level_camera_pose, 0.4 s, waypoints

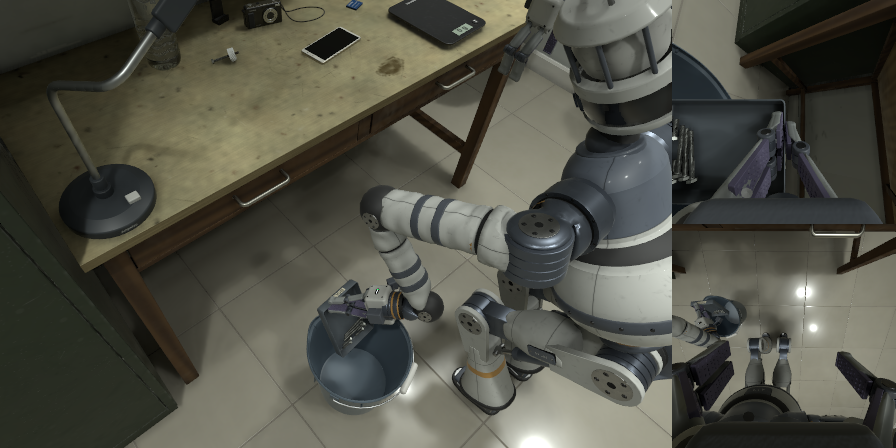R 404 540 801, -1 100 0, 76 0 65, 120. L 44 1033 519, -86 45 24, -35 -87 35, 2. Camera 1443, 3 81 59, 100 -4 0
R601635450499600500576500565120 L511758380414545524465413535002

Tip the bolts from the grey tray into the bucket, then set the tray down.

R601635450500600500576500565120 L519766373410518539487402516000
